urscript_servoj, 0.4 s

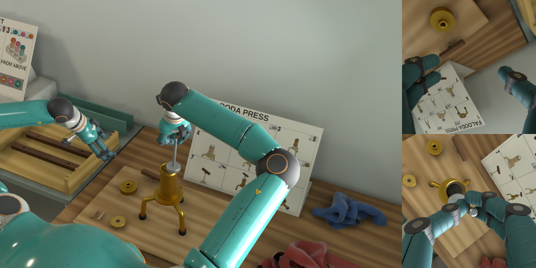R joints 130 49 -74 98 101 -81 109, 478 18 339, 40 22 -89, 83 -51 25, 0, tips 0 -8 145, 12 3 144, -12 11 147. L joints 93 95 -68 122 -93 59 99, 510 276 204, 54 -20 -82, 64 73 24, 70, tips 0 44 145, 12 -43 147, -12 -43 147. Torso joints 460. Base. Camera -485 -483 1160, 74 32 -59, 43 -90 4
servoj([2.2635, 0.8636, -1.2898, 1.7151, 1.7543, -1.4145, 1.9081]) # right
rq_move(255) # right
set_thumb([0.000, -0.008, 0.145]) # right
set_index([0.012, 0.003, 0.144]) # right
set_middle([-0.012, 0.011, 0.147]) # right
servoj([1.6217, 1.6613, -1.1785, 2.1218, -1.6241, 1.0214, 1.7258]) # left
rq_move(114) # left
set_thumb([0.000, 0.044, 0.145]) # left
set_index([0.012, -0.043, 0.147]) # left
set_middle([-0.012, -0.043, 0.147]) # left
set_torso([0.460])
set_base([0.000, 0.000, 0.0000])

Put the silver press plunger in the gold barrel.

servoj([2.2603, 0.8302, -1.2958, 1.6807, 1.7424, -1.4089, 1.9046]) # right
set_thumb([0.000, -0.001, 0.142]) # right
set_index([0.012, 0.002, 0.144]) # right
set_middle([-0.012, 0.002, 0.144]) # right
set_index([0.012, -0.043, 0.146]) # left
set_middle([-0.012, -0.043, 0.146]) # left
